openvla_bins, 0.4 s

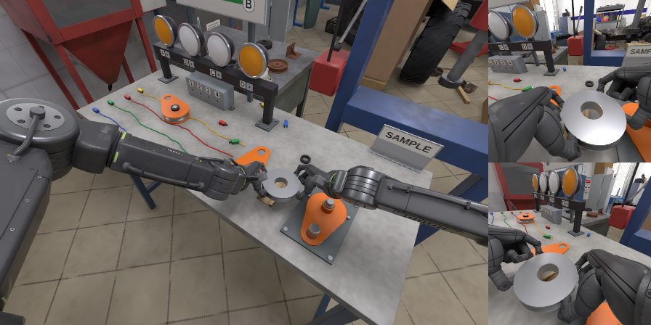R 136 67 632, -58 52 63, 9 -73 68, 23, tips 10 16 90, 13 65 90, 5 38 52, -9 36 47, -18 35 42. L 65 62 635, 57 58 58, -6 73 -68, 22, tips 9 -16 90, 13 -64 91, 6 -37 53, -8 -36 47, -18 -35 42. Base. Head 0 49. Camera 1459, 0 -66 -75

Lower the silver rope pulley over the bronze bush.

201 143 119 127 129 129 25 128 128 128 128 128 128 128 128 128 128 128 128 128 128 128 200 143 119 127 130 130 21 128 128 128 128 127 129 128 128 128 128 128 128 128 128 128 128 128 128 128 128
